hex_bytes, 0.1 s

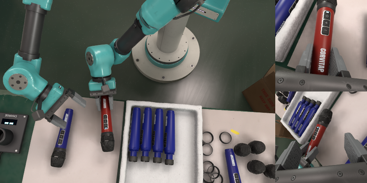R -208 745 164, 70 55 -45, -69 37 -63, 92. L -114 851 217, 8 57 -81, -99 0 -10, 35. Camera 1664, 1 95 31, 100 -1 0

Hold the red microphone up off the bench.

80080080080080080005D800800800800800800BA9
